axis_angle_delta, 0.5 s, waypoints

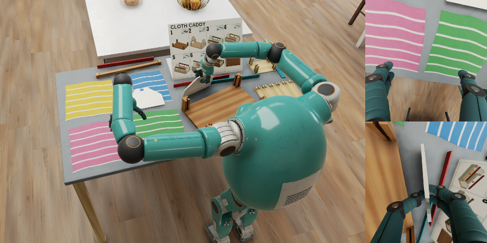R 506 59 978, 26 4 -96, 95 14 27, 0, tips 0 -7 145, 12 10 147, -12 11 146. L 341 500 1017, 0 0 -100, 0 -100 0, 126, tips 0 75 145, 12 -74 147, -12 -74 147. Base. Camera -535 683 2090, 57 -29 -77, -40 -91 5

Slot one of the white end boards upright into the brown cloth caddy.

right position: -3.4 -5.3 13.0; rotation: -0.19 0.56 0.81 25.8; gripper: 0.0; thumb: 0.0 2.0 -1.2; index: 0.0 -1.7 -0.8; middle: 0.0 -1.5 -0.7
left position: 0.0 0.0 0.0
base: 0.0 0.0 0.0
